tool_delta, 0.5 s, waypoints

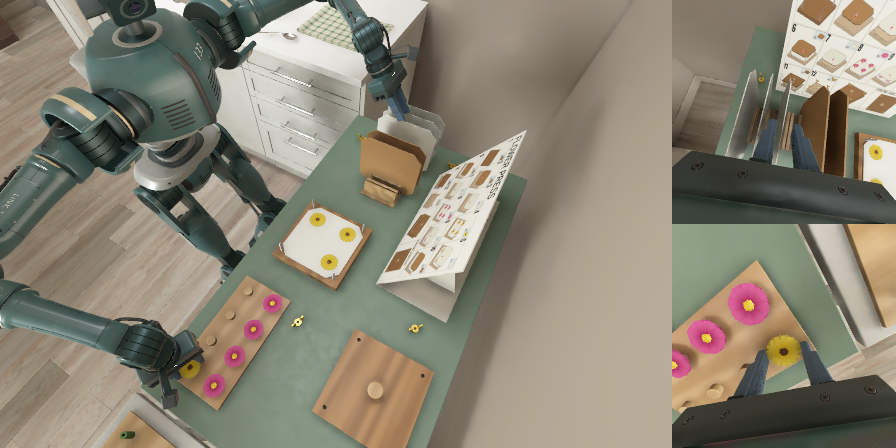R -336 807 127, 0 100 0, -79 0 -62, 45. L 173 630 736, 49 82 -29, -51 0 -86, 22. Base. Camera 1680, -1 85 52, 100 1 0

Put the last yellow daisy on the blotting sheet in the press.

R494480456500500490497 L500500500500500500501 B500500500
